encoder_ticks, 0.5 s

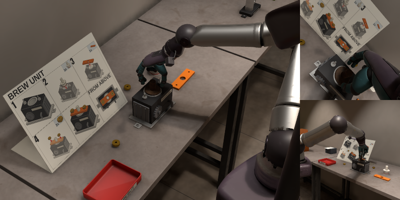R joints 53 63 78 93 -63 41 1, 620 20 142, 0 -1 -100, 83 56 -1, 54, tips 15 12 124, 24 81 125, 7 80 125, -10 40 66, -21 39 60. Torso joints 698. Base. Camera -382 792 1167, 60 -45 -66, -61 -79 0
2646,2762,2932,3102,1329,2516,2054,54,15,12,124,24,81,125,7,80,125,-10,40,66,-21,39,60,698,0,0,2048

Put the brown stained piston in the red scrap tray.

2644,2764,2926,3105,1325,2508,2057,54,15,12,124,23,82,125,7,81,125,-10,40,66,-21,39,59,698,0,0,2048
